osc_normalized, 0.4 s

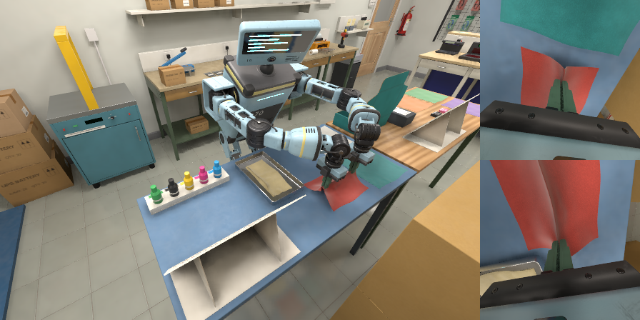R 625 -41 66, 0 0 -100, 100 0 0, 2. L 626 141 66, 1 0 -100, 100 1 1, 2. Base. Camera 988 -702 740, -66 41 -63, 53 85 -1

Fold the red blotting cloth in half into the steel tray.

[-0.002, 0.000, 0.223, -0.006, 0.010, 0.001, 0.94, 0.001, 0.001, 0.228, 0.000, 0.000, 0.000, 0.94, 0.000, 0.000, 0.000]
